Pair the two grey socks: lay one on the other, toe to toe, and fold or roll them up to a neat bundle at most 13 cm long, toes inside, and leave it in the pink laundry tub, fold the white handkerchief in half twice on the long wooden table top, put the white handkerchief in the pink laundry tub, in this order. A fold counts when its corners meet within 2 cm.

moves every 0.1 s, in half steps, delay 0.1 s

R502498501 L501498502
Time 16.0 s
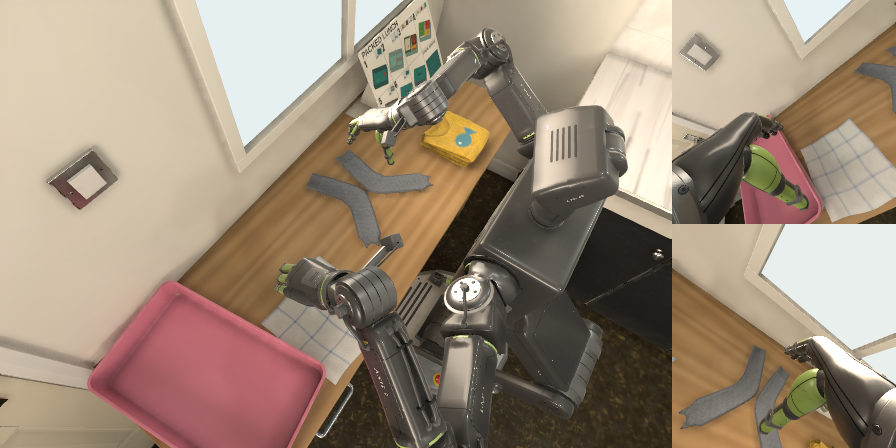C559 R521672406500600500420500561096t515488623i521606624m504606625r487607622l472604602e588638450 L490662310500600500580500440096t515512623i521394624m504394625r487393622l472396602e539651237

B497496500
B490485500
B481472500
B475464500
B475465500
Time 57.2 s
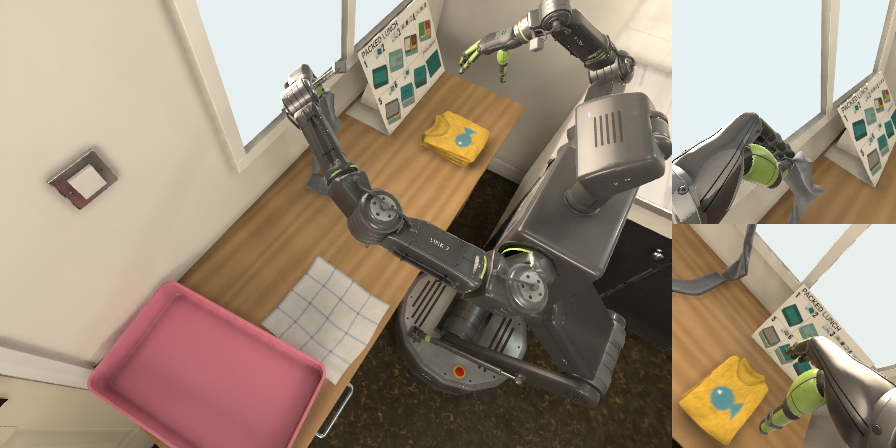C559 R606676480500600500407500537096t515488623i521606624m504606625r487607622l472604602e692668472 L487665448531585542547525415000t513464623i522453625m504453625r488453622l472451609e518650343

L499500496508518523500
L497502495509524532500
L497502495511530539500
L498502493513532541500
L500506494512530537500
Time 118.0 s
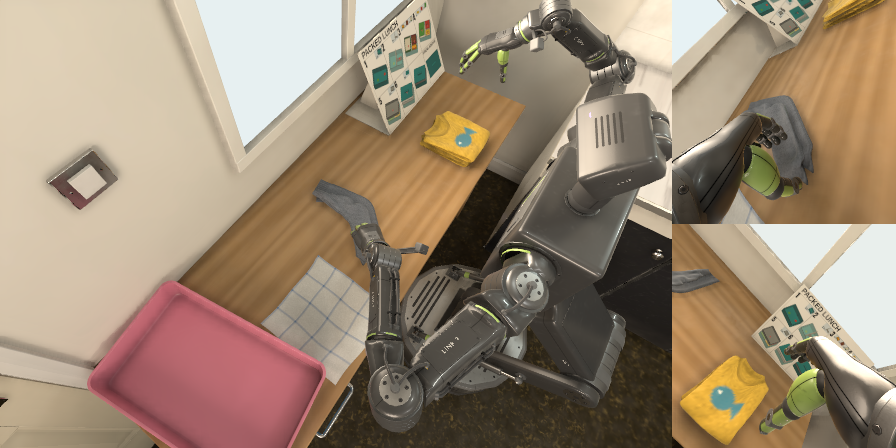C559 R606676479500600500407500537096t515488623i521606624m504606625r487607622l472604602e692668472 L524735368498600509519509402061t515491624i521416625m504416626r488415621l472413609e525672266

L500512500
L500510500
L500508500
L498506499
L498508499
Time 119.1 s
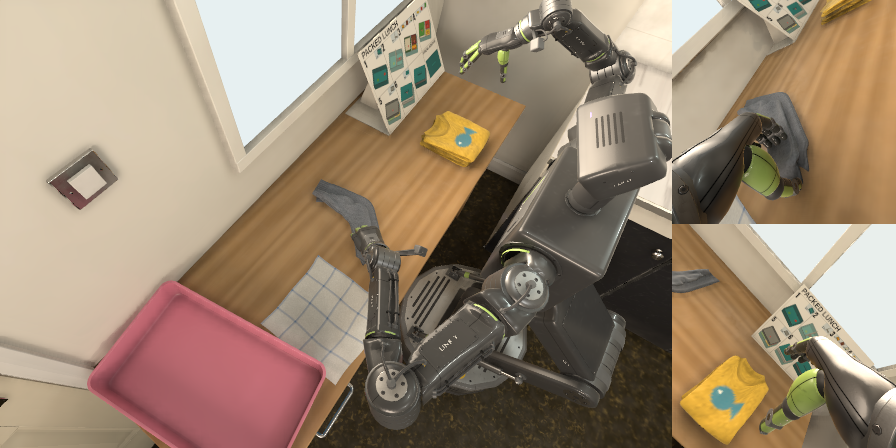C559 R606676479500600500407500537096t515488623i521606624m504606625r487607622l472604602e692668472 L524739368498600509519509402061t514492624i521416625m504416626r488415621l472413609e524673267

Lt501495500i500505500m500505500r500505500l500506500
Lt500496500
Li500505500m500505500r500505500l500505500
Lt500496500i500505500m500506500r500505500l500506500
Li500505500m500506500r500505500l500506500
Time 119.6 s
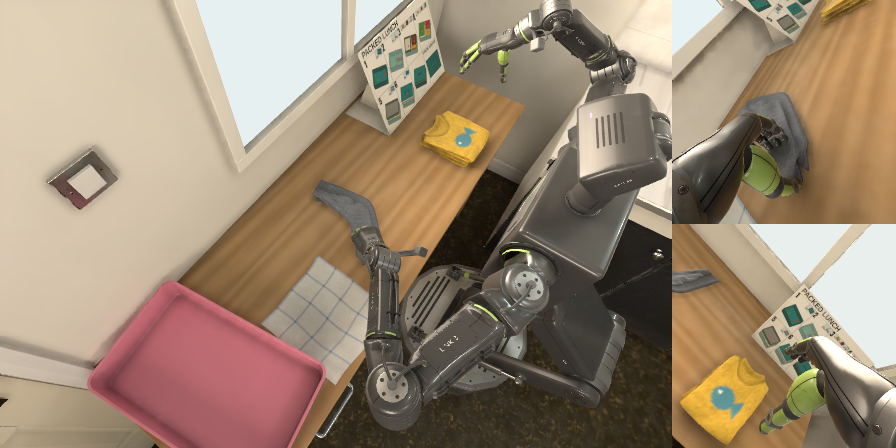C559 R606676479500600500407500537096t515488623i521606624m504606625r487607622l472604602e692668472 L524739368498600509519509402055t514491625i521421625m504421626r488420621l472420609e524673267

L498506499i500505500m500506500r500505500l500506500
Lt501495500i500505500m500506500r500505500l500506500
Li500505500m500506500r500505500l500505500
Lt501494500i500505500m500506500r500505500l500505500
Li500505500m500506500r500504500l500505500
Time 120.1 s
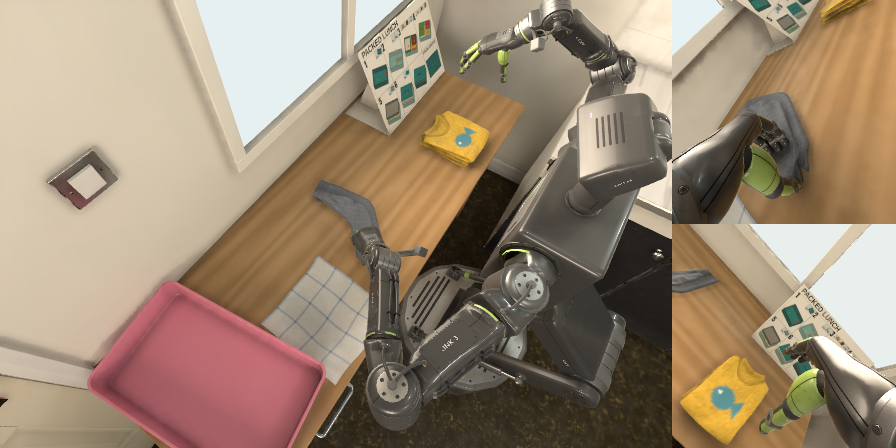C559 R606676479500600500407500537096t515488623i521606624m504606625r487607622l472604602e692668472 L524739368498600509519509402046t514490624i521429625m504431626r488428621l472429609e524673267

Lt501493500i500505500m500506500r500504500l501505500
Li500505500m500506500r500504500l501505500
Lt500492500i500505500m500506499r500504500l500505500
Lt500491500i500505500m500506499r500504500l500505500
Li500505500m500506500r500504500l500505500
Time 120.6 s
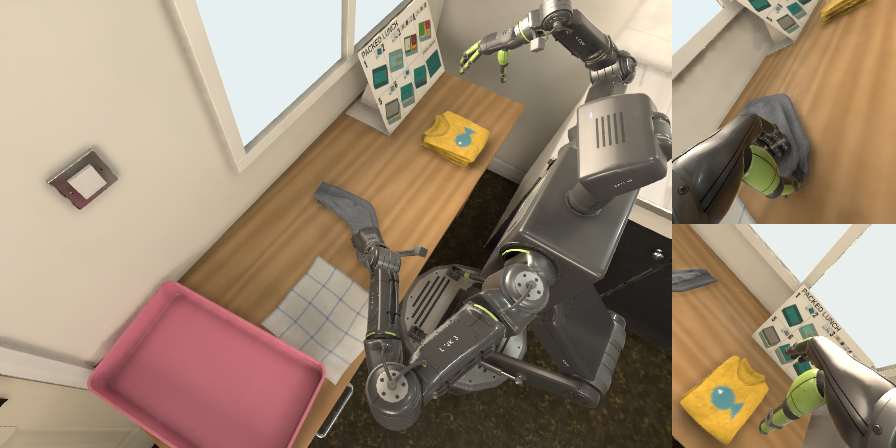C559 R606676479500600500407500537096t515488623i521606624m504606625r487607622l472604602e692668472 L524739368498600509519509402036t514489625i521437625m504439625r488435621l472437609e524673267

Lt501491500i500505500m500505500r500504500l500505500
Lt501490500i500506500m500505500r500504500l500505500
Lt501490500i500506500m500506500r500504500l500505500
Lt500489500i500506500m500505500r500505500l500505500
Lt500489500i500506500m500506500r500505500l500505500
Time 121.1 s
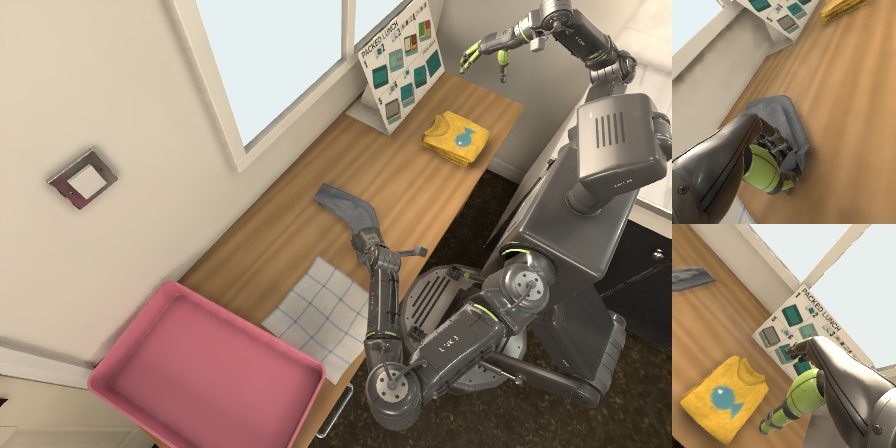C559 R606676479500600500407500537096t515488623i521606624m504606625r487607622l472604602e692668472 L524739368498600509519509402019t515481625i521445626m504448626r488441621l472445609e524673267

Lt500489499i500506499m500505499r500505500l500505500
Lt500489499i500506498r500505500
Lt500490500r500505500
Lr500505500
Lt501494499i500501500m499500500r500505500
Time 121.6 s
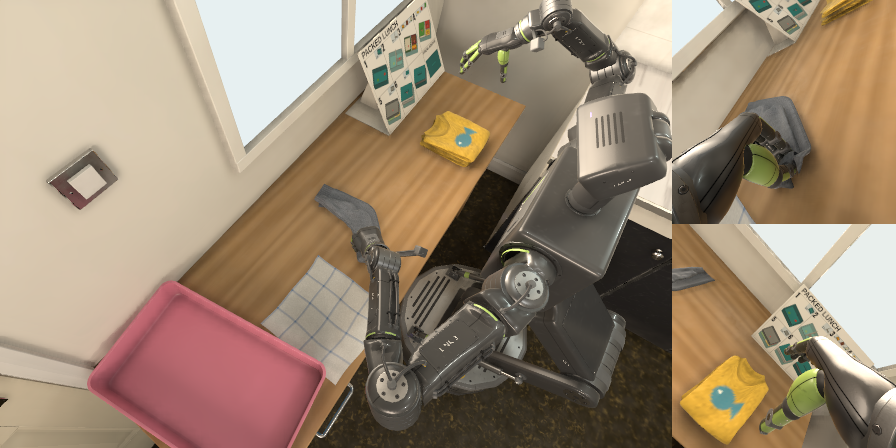C559 R606676479500600500407500537096t515488623i521606624m504606625r487607622l472604602e692668472 L524739368498600510519510402004t514471626i521451625m504452625r488449622l472451609e524673267

Lt502480494i499508497m500505498
Lt504467487i498516493m501509496
Lt505459480i498521490m502511494
hold
Lt505459480
Li498520490
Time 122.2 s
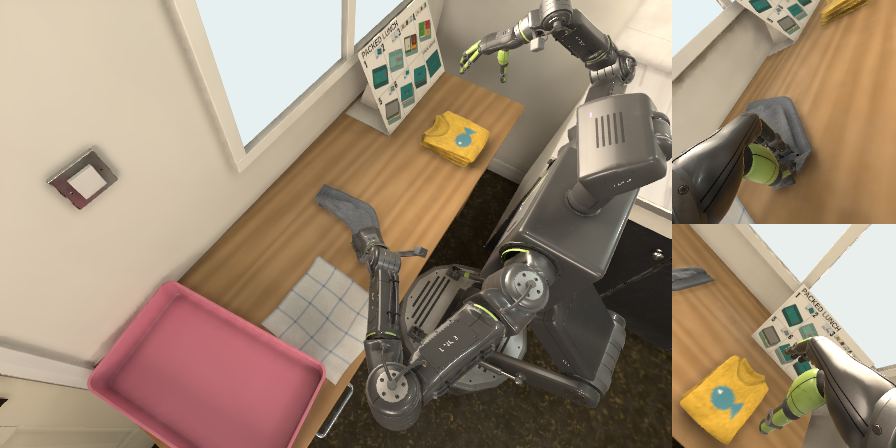C559 R606676479500600500407500537096t515488623i521606624m504606625r487607622l472604602e692668472 L524739368498599510519510402000t514468625i521452625m503453625r488453622l472451609e524673267

hold
hold
L499504498
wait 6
L497486503496498499500
L493468510490496497500
L490450520487492496500
L488438528484488497500e474460546
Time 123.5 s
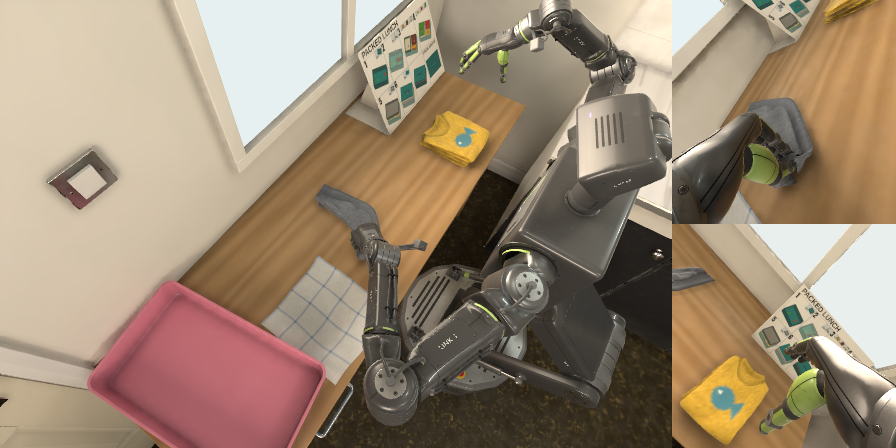C559 R606676479500600500407500537096t515488623i521606624m504606625r487607622l472604602e692668472 L523735370499600505522505403000t514467625i521452625m502453625r488453622l472451609e523672269

L485436535482484497500e470450560
L483442543481480494500
L478452552481476494500
L474462559481474494500
L471474564479470492500
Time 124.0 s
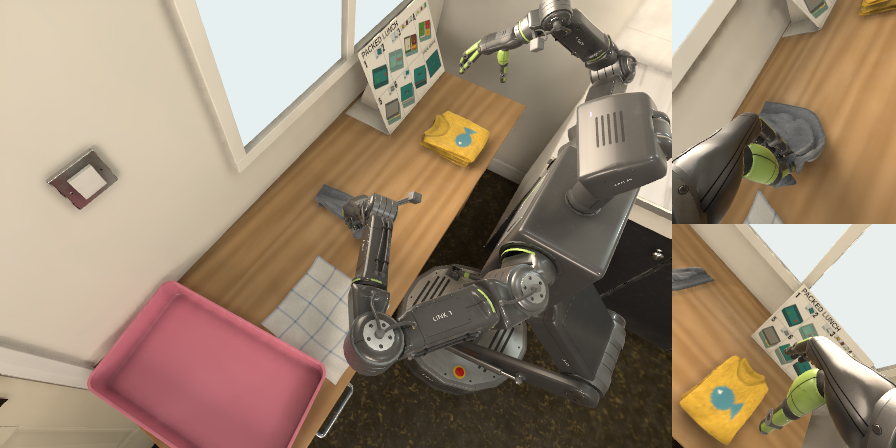C559 R606676479500600500407500537096t515488623i521606624m504606625r487607622l472604602e692668472 L518720381504599488539488409000t514467625i521452625m502453625r488453622l472451609e515660286

L470488566478468489500
L471506564476470489500e494476613
L471522562477472487500
L472534559479474487500
L475542551483476489500
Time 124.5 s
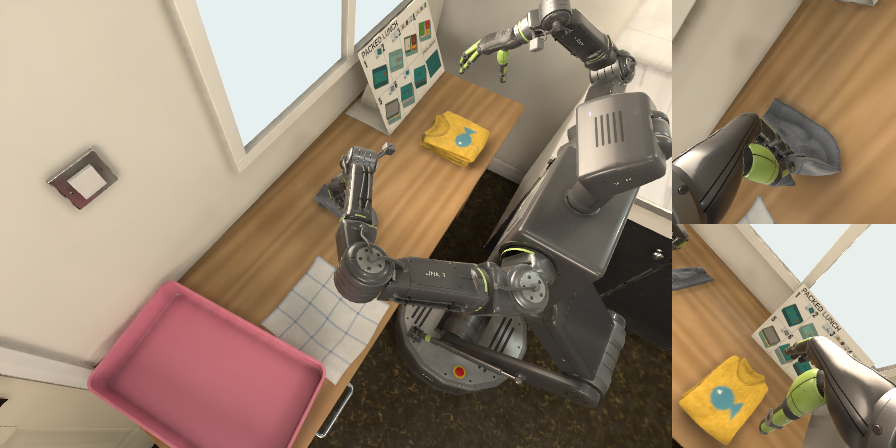C559 R606676480500600500407500537096t515488623i521606624m504606625r487607622l472604602e692668472 L510721398521593471560464429000t513467625i521452625m502453625r488453622l472451609e512653316

L479544537486480492500
L484544525490486493500
L491538516492490493500
L495528511495494496500
L496516505
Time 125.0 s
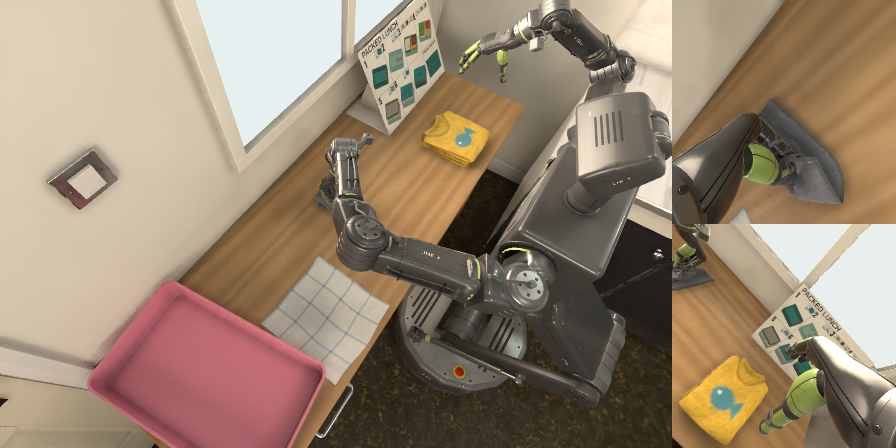C559 R606676480500600500407500537096t515488623i521606624m504606625r487607622l472604602e692668472 L505732406533587463566451443000t513467625i521452625m502453625r488453622l472451609e513660334

L498504499500498500500
hold
hold
hold
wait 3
L501494496t506464483i498516492m502506496r499497501l499497501
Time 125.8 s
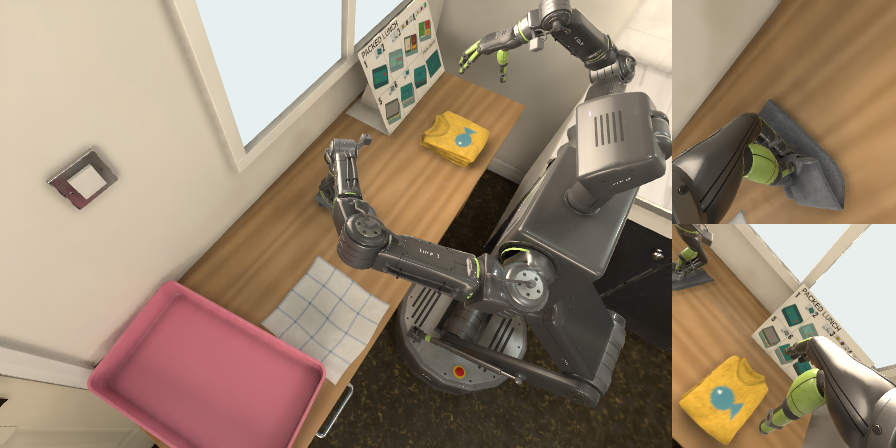C559 R606676480500600500407500537096t515488623i521606624m504606625r487607622l472604602e692668472 L505733407534587464567450444000t513467625i521452625m502453625r488453622l472451609e513662336

L501492496t504484494i500495501m501492500r498487502l497487502
L501488498t502510499i500476501m501474501r499471501l499475501
L499486498t501523501i500474501m501471501r500472500l501474500
L495474503t501528501i499477499m502477500r501484499l502483499
L492464506502502501500t500515500i500486499m501488499r501491498l502491499e505482504
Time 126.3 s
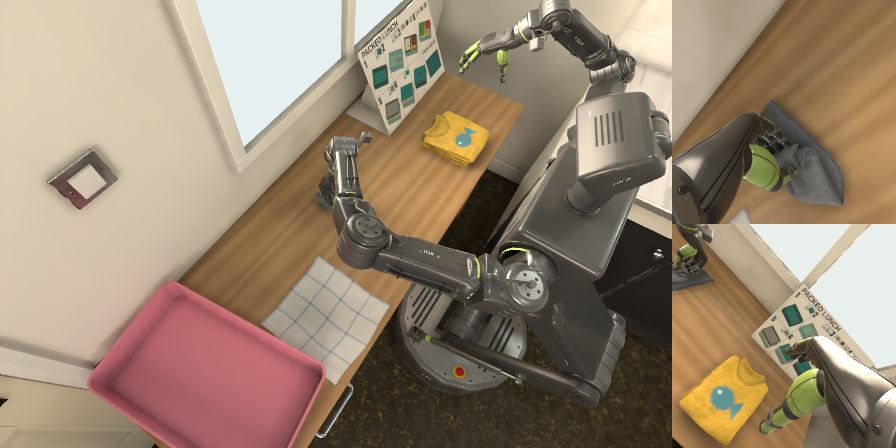C559 R606676480500600500407500537096t515488623i521606624m504606625r487607622l472604602e692668472 L505731407534587464567450444037t515479625i521428627m503426626r487425623l471425611e513661336

L500456500511508505500t500503499i500494499m500496499l501495499e501472484
L510456486519514512500t500499500m500499500l501496499
L525474464529520521500
L538498449536524525500
L547510441542528527500
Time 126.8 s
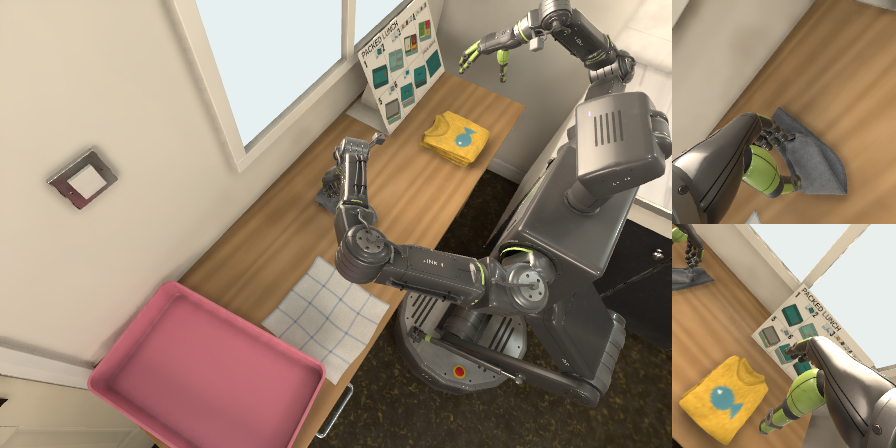C559 R606676480500600500407500537096t515488623i521606624m504606625r487607622l472604602e692668472 L508723404519595476563469429053t515487624i521419625m504419625r487419621l472417609e512654326

L549514439545530526500
L546522445539528522500
L538534455532522520500
L525542472521514513500
L512548487509508505500
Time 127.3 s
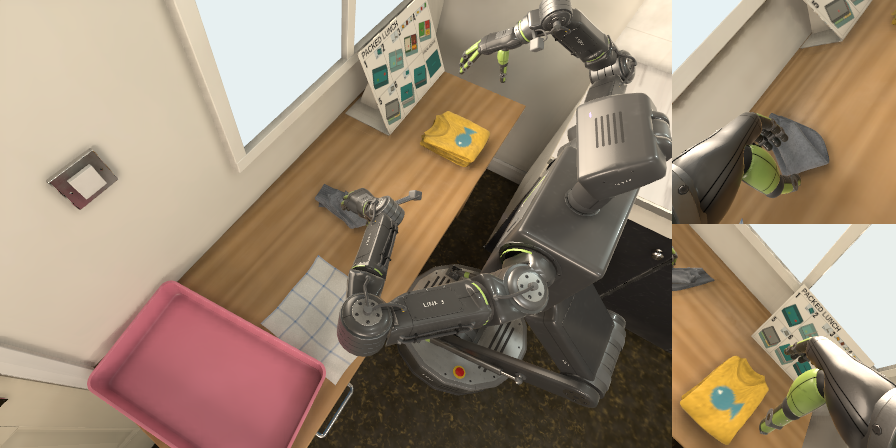C559 R606676479500600500407500537096t515488623i521606624m504606625r487607622l472604602e692668472 L519730392496600509546510412053t515487624i521419625m504419625r487419621l472417609e512663296

L503544497e497520503
L498536499502500501500
L498520499
hold
Li500501500
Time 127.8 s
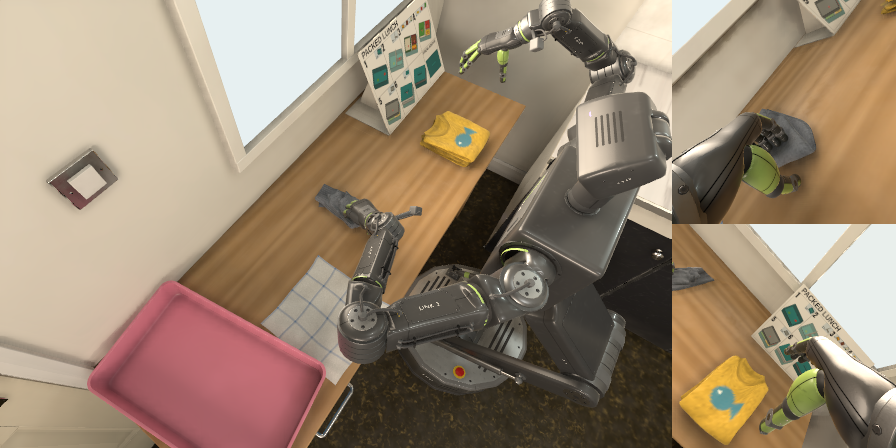C559 R606676480500600500407500537096t515488623i521606624m504606625r487607622l472604602e692668472 L520739391495599512543513411053t515487624i521419625m504419625r487419621l472417609e512670294

hold
L501502498
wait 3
Lt500498500i500503500m500503500r500502500l500502500
Lt500495500i500505500m500505500r500505500l500505500
Li500505500m500505500
Li500505500m500505500r500505500l500504500
Lt500496500i500505500m500505500r500505500l500504500
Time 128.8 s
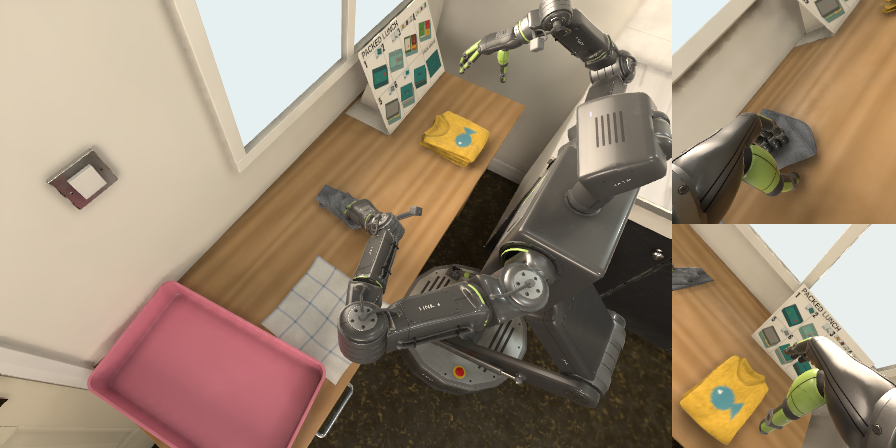C559 R606676479500600500407500537096t515488623i521606624m504606625r487607622l472604602e692668472 L520739391495599511543513411044t515484624i521424626m504424625r487424621l472422609e512670294

Lt500496500i500505500m500505500l500505500
Lt500496500i500506500m500505500r500504500l500505500
Lt500495500i500506500m500505500r500504500l500505500
Lt500495500i500506500m500505500r500504500l500505500
Lt500495500i500506500m500505500r500504500l500505500
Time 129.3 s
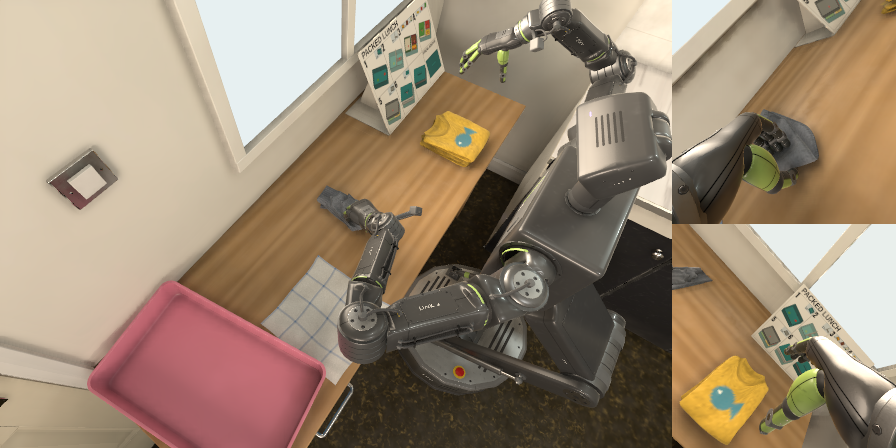C559 R606676479500600500407500537096t515488623i521606624m504606625r487607622l472604602e692668472 L520739391495599512543513411031t515478625i521432626m504431625r487431621l472429609e512670294

Lt500495500i500507500m500505500r500504500l500505500
L501500498498500499500t500495500i500507500m500505500r500504500l500505500
Lt500495500i500508500m500505500r500504500l500505500
Lt500495500i500508499m500506500r500504500l500506500
L499502496t500495500i500509499m500506500r500504500l500506500
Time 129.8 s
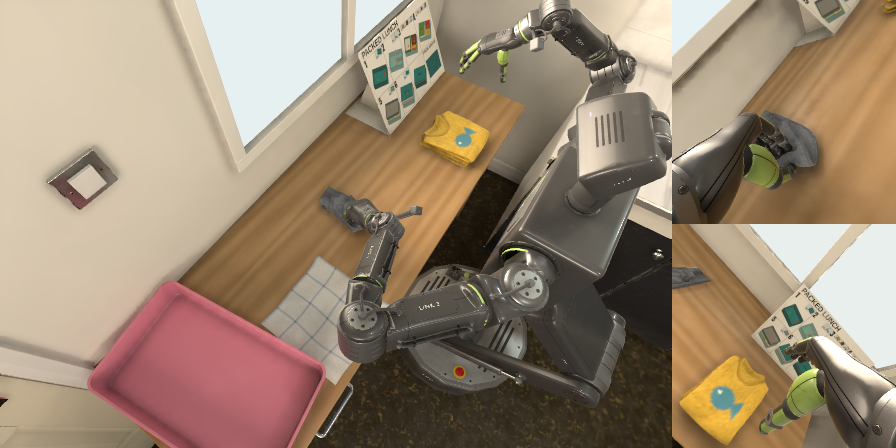C559 R606676479500600500407500537096t515488623i521606624m504606625r487607622l472604602e692668472 L520738391495599511543513411016t515471625i521440626m504438626r487437621l472437609e512670294

Lt500495500i500508499m500506500r500504500l500506500
Lt500494499i500507499m500506499r500504500l500506500
Lt500494499i500507498m500506499r500504500l501506500
Lt500493499i499507498m500506499r500504500l501506500
Lt500497500i499502500m500505500r500504500l501505500
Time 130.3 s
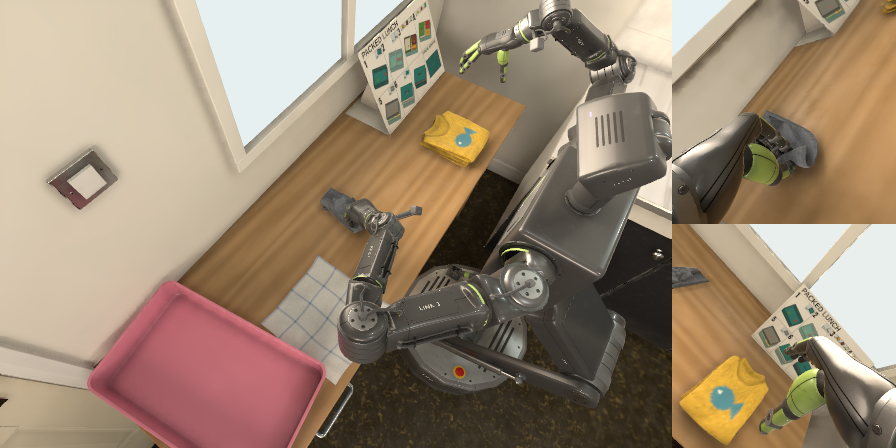C559 R606676479500600500407500537096t515488623i521606624m504606625r487607622l472604602e692668472 L520738391495599511543513411005t515467625i522447626m504445626r487443621l472447610e512670294

Lt500498499m500506499r500505500
Lt501487496i499508497m500504498r500508500
Lt502472490i499515494m500507496
Lt504461482i498521490m501510494
Lt504461480i497522489
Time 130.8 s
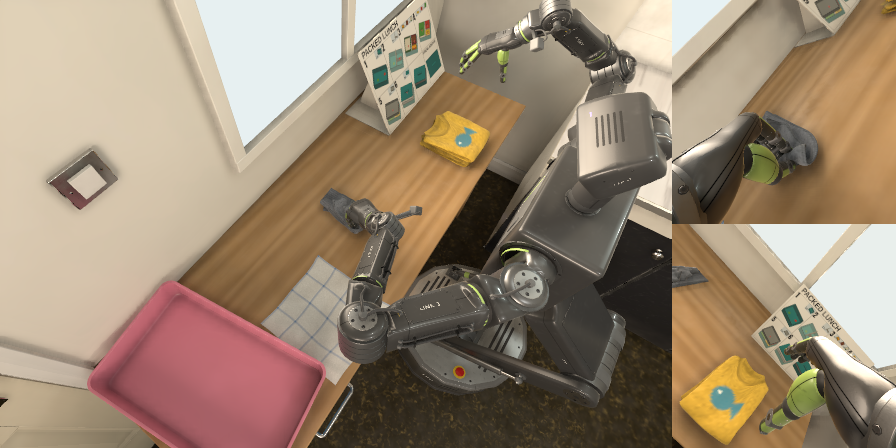C559 R606676479500600500407500537096t515488623i521606624m504606625r487607622l472604602e692668472 L520738391495599511543513411002t516465625i523448626m504448625r487452622l473451610e512670294

hold
hold
Lt504462481
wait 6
L495486503494498498500
L491466510487496494500
L484448518482492490500i497524489
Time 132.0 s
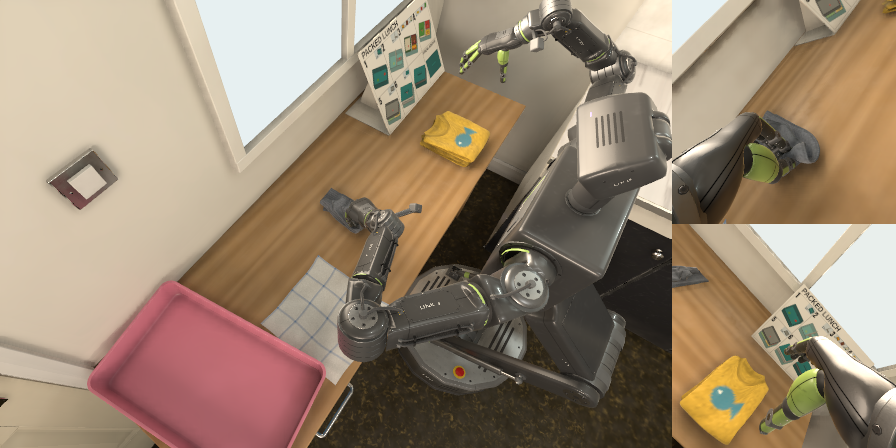C559 R606676479500600500407500537096t515488623i521606624m504606625r487607622l472604602e692668472 L519736391496600508544509411001t516464625i521447626m505448625r487453621l473451610e511668294

L481440523479490487500
L473444529477486487500e502442557
L464454537477482487500m500511495e503452568
L460466542477478485500t504462480e503468574
L457476546477478481500e504482578
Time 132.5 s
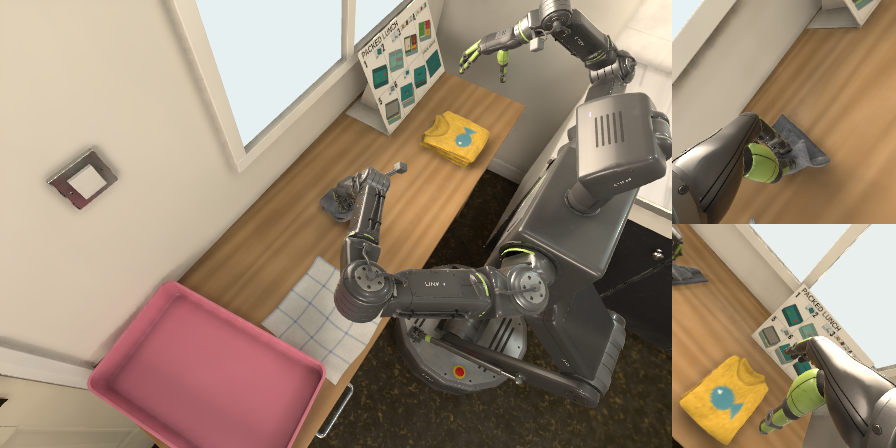C559 R606676480500600500407500537096t515488623i521606624m504606625r487607622l472604602e692668472 L511723399508599488556486419001t516464625i522448626m505448625r487453621l473451610e511655308

L453494547475478478500t504461480
L453512547475476478500
L459526540478478481500
L466532532482482482500
L475532522487488486500
